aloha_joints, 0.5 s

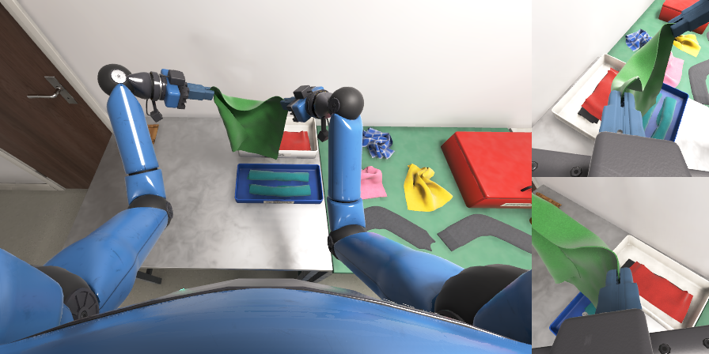R joints -6 21 114 26 -86 -30, 634 -61 388, 64 51 -58, 68 -73 11, 2. L joints 15 32 95 62 -100 -58, 644 165 418, 36 -81 -47, -93 -37 -7, 2. Torso joints 832. Base. Head 0 60. Camera 97 0 891, 50 0 -87, 0 -100 0
[0.261, 0.566, 1.656, 1.089, -1.743, -1.005, 0.02, -0.099, 0.363, 1.993, 0.460, -1.500, -0.528, 0.02, 0.832, 0.000, 0.000, 0.000, -0.001, 1.050]

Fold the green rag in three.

[0.236, 0.588, 1.518, 1.104, -1.777, -1.181, 0.00, 0.030, 0.467, 1.805, 0.745, -1.634, -0.845, 0.00, 0.832, 0.000, 0.000, 0.000, -0.001, 1.050]
